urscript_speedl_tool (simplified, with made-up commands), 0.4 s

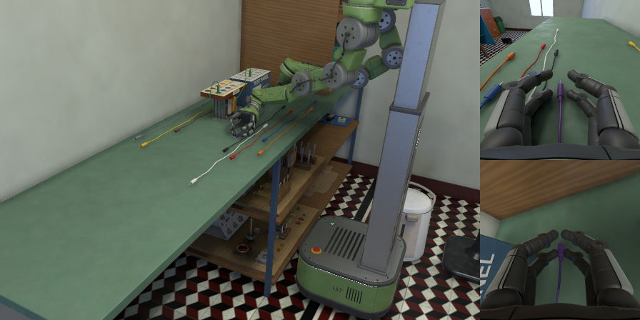R 266 668 2226, 8 60 80, 84 40 -38, 3, tips 18 -9 146, 18 10 146, -18 12 148, -18 -10 147. L 16 715 1732, -36 29 -89, -93 0 38, 22, tips 18 19 147, 18 -19 147, -18 -20 146, -18 19 146. Base. Camera 742, 1 44 90, 100 -3 0

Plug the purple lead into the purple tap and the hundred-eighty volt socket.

right: speedl(in_tool([0.001, 0.000, 0.001, 0.00, 0.00, 0.00]), a=5)
right: rq_move(249)
right: set_thumb([0.000, 0.000, 0.000])
right: set_index([0.000, 0.000, 0.000])
right: set_middle([0.000, -0.003, -0.002])
right: set_ring([0.000, 0.000, 0.000])
left: speedl(in_tool([0.001, 0.001, 0.000, 0.00, 0.00, 0.00]), a=5)
left: rq_move(243)
left: set_thumb([0.000, -0.016, 0.000])
left: set_index([0.000, 0.015, 0.000])
left: set_middle([0.000, 0.009, 0.001])
left: set_ring([0.000, -0.012, 0.000])
set_base([0.000, 0.000, 0.000])
